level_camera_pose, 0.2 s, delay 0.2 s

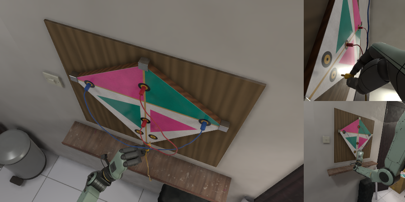R -22 1058 417, 94 -4 33, -4 -100 -1, 0, tips 23 44 148, 23 70 150, 8 54 76, -13 51 67. Camera 2106, 0 85 52, 100 0 0
R494764354594496533496400499000t500500500i500500500m500500500r500500500

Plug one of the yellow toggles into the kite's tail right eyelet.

R495765356594496533496400498000t504522492i502479491r500499500
